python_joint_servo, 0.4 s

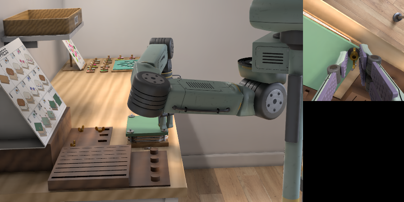R joints -59 98 72 132 72 97 47, 559 -48 77, 0 0 -100, -85 53 0, 20. Torso joints 590. Base. Camera -134 1379 587, 44 -86 -27, -89 -45 -3
arm.servo_j([-1.035, 1.717, 1.262, 2.305, 1.252, 1.695, 0.819])
arm.gripper.move(0.020)
torso.move(0.590)
base.move(0.000, 0.000, 0.000)

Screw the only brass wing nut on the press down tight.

arm.servo_j([-1.077, 1.727, 1.269, 2.254, 1.256, 1.700, 0.901])
